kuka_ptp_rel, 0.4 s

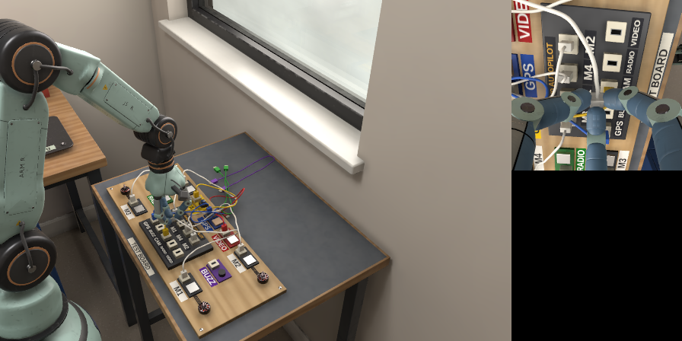R joints 6 4 130 -5 38 -135, 320 -52 102, -2 -7 -100, -69 73 -4, 10, tips 0 -14 146, 12 8 146, -9 5 146. Torso joints 228. Base. Camera -279 -744 934, 64 46 -61, 58 -81 0

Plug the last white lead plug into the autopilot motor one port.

PTP_REL {A1 -9.59, A2 5.70, A3 -8.47, A4 -11.29, A5 8.84, A6 20.74}
GRIP(0.0)
SET_thumb({thumb_x 0.0, thumb_y -1.3, thumb_z 0.5})
SET_middle({middle_x -0.6, middle_y 1.6, middle_z 0.4})
